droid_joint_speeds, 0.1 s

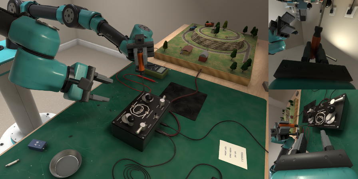R joints -1 63 37 37 47 156, 927 -160 149, 56 66 -50, 25 -71 -66, 44. L joints -3 80 29 -101 -54 61, 959 -4 194, 46 -88 -3, 88 45 16, 17. Camera 1196 -489 465, -37 71 -60, 87 49 4

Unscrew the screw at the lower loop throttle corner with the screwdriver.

[0.00, 0.00, 0.00, 0.00, 0.00, 0.00, 0.53, -0.09, -0.41, 0.95, 0.67, 0.44, -0.80, 1.00]
